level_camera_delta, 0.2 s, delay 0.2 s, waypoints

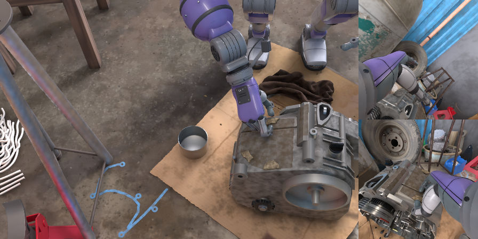R 147 871 588, 54 84 -5, -15 5 -99, 15, tips 17 26 107, 17 68 107, 6 43 74, -10 40 66. L 343 689 619, -76 9 -64, -64 11 76, 96, tips 15 12 123, 21 -106 124, 4 -106 125, -13 -107 122. Camera 1110, -8 81 58, 100 10 0

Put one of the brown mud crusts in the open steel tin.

R501501501500501499499t500500500i500500500m500500500r500500500 L500500500
